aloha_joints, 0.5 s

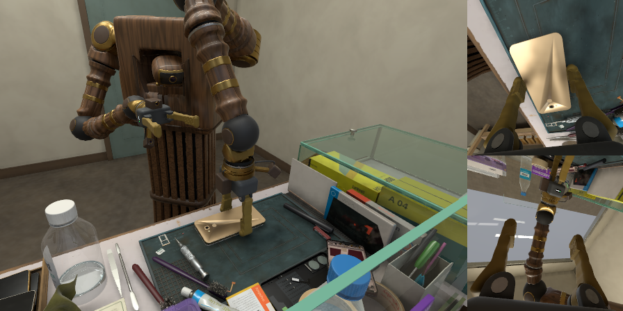R joints 24 16 115 125 -4 33 31, 350 147 196, 50 86 0, -86 50 0, 95. L joints 116 -9 -25 102 57 -32 78, 436 323 23, -4 -1 -100, 71 70 -4, 73. Torso joints 360. Camera 896 417 397, -88 -20 -42, -24 97 4
[2.031, -0.164, -0.431, 1.779, 1.000, -0.566, 1.357, 0.73, 0.417, 0.271, 2.010, 2.190, -0.073, 0.581, 0.540, 0.95, 0.360]

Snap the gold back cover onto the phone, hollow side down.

[2.046, -0.151, -0.389, 1.823, 1.044, -0.469, 1.305, 0.67, 0.417, 0.271, 2.010, 2.189, -0.072, 0.581, 0.540, 0.95, 0.360]
